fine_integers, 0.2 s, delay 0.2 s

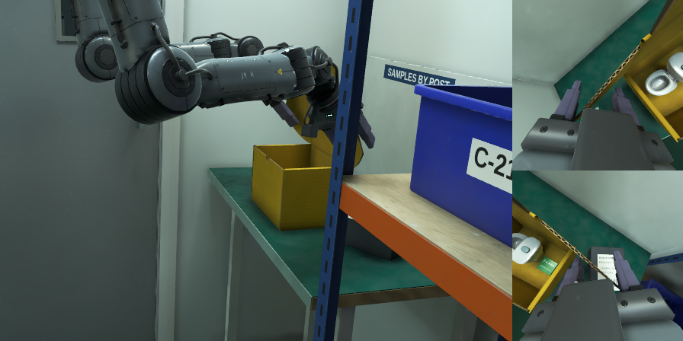R 581 -101 213, 66 19 -73, 59 -73 34, 53. L 581 230 209, 67 -11 -73, -61 -65 -46, 56. Base. Camera 23 -1136 467, 30 91 -27, 95 -30 7
58118,-10060,21336,26130,11100,11131,5318,58120,23039,20935,-24674,11999,-10264,5574,0,0,0

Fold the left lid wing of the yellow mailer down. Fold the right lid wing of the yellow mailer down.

54372,-8738,21718,27241,7235,12291,3386,54447,21732,21471,-26368,8098,-11707,3681,-7,-11,-1
